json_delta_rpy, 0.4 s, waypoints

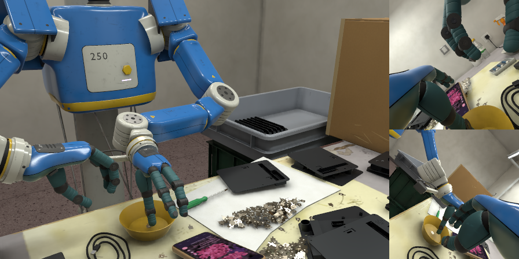R 599 -191 857, -2 45 -89, -3 89 45, 29, tips 15 25 125, 21 68 125, 4 69 125. L 656 -93 811, 61 -5 -79, -80 -4 -60, 96, tips 15 12 123, 21 -106 124, 4 -106 125. Base. Camera 1134 -313 1155, -81 48 -33, 51 86 0

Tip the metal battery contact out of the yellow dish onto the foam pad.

{"right": {"position": {"x": 0.0, "y": 0.1, "z": -0.1}, "rotation": {"roll": -0.1, "pitch": 0.0, "yaw": 0.0}, "thumb": {"thumb_x": 0.1, "thumb_y": 0.8, "thumb_z": -0.4}, "index": {"index_x": 0.0, "index_y": 0.2, "index_z": 0.0}, "middle": {"middle_x": 0.0, "middle_y": 0.2, "middle_z": 0.1}}, "left": {"position": {"x": -0.5, "y": -0.6, "z": -4.8}, "rotation": {"roll": 0.0, "pitch": 0.1, "yaw": 0.0}, "thumb": {"thumb_x": 0.0, "thumb_y": -0.1, "thumb_z": 0.0}, "middle": {"middle_x": 0.0, "middle_y": 0.1, "middle_z": 0.0}}, "base": {"forward": -0.2, "left": -0.2, "turn_left": 0.0}}
